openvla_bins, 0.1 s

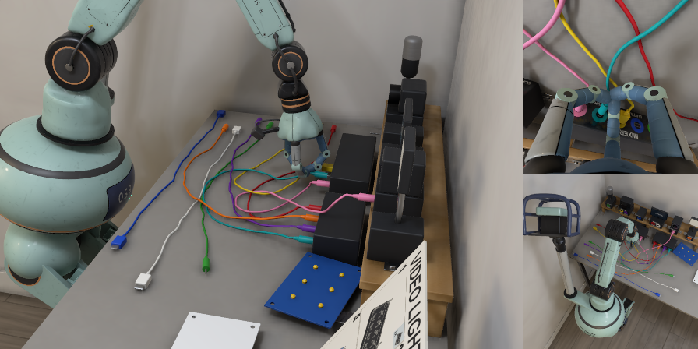R 98 0 1402, 17 91 38, 37 -41 83, 0, tips 0 -6 133, 8 2 133, -1 6 132. Base. Camera 652, 3 -89 -45

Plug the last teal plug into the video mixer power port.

128 128 128 128 128 128 18 128 128 128 128 128 128 128 128 128 128 128 128
